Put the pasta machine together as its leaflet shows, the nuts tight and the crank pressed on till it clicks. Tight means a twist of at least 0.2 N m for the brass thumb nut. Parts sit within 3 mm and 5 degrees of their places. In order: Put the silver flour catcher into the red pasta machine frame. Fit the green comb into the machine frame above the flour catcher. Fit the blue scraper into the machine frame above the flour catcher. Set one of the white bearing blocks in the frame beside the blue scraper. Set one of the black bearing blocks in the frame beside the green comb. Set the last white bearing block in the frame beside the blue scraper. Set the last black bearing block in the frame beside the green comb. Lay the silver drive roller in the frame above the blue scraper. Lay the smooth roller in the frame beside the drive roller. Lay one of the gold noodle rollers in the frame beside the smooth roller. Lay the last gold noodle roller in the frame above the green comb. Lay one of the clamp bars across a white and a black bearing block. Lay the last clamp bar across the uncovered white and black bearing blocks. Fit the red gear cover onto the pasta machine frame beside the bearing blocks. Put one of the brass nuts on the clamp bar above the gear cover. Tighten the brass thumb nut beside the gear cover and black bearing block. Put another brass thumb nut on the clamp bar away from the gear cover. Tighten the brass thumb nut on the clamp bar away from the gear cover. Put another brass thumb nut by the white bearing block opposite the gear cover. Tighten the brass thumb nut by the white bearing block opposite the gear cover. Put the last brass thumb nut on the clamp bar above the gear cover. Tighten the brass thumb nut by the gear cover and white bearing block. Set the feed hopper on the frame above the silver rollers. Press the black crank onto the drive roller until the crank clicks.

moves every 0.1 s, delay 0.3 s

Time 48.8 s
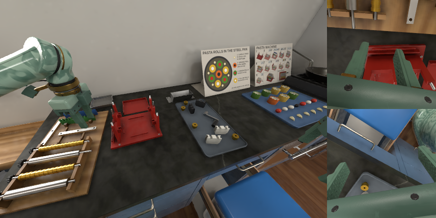C539 R603575287500600501455500411110e638538227 L432575322500600500494500600024e376540282 E512539

L489511534500495500500
L488513541500494500500
L486513545501493500500
L485514547501492500500
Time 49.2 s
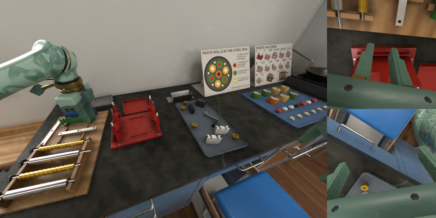C539 R603575287500600501455500411110e638538227 L428578332500600499489501599024e378542285 E512539

L485514547501492500500
L485515547501493500500
L485514547501493500500
L485514548501493500500
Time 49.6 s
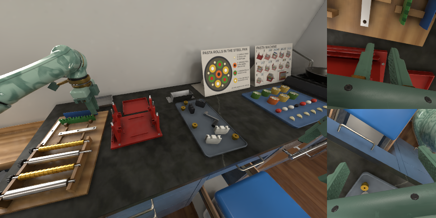C539 R603575287500600501455501411110e638538227 L422584352500600499478501598024e384545293 E512539

L486514547502493501500
L487513541502494501500
L489510534502495501500
L493508525502496500500
